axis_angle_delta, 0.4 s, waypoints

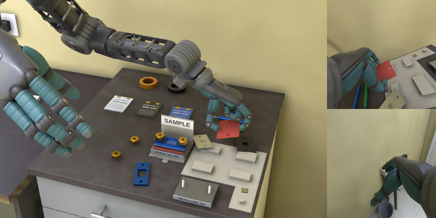R 571 -60 1243, 46 52 -72, 81 -58 10, 96, tips 15 -12 123, 21 106 124, 4 106 125, -13 107 122. L 470 499 872, 22 -7 -97, -87 -46 -16, 33, tips 16 -14 112, 15 -79 114, 6 -45 63, -11 -42 56. Base. Camera 966 -362 1547, -54 65 -53, 77 64 -1

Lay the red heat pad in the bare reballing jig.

right position: 0.0 0.0 0.0
left position: 1.0 -5.9 1.6; rotation: 0.52 -0.15 -0.84 31.3; gripper: 1.8; thumb: -0.1 -0.6 -0.1; index: 0.1 0.6 -0.1; middle: 0.0 0.0 0.0; ring: 0.0 -0.1 -0.1
base: 0.0 0.0 0.0
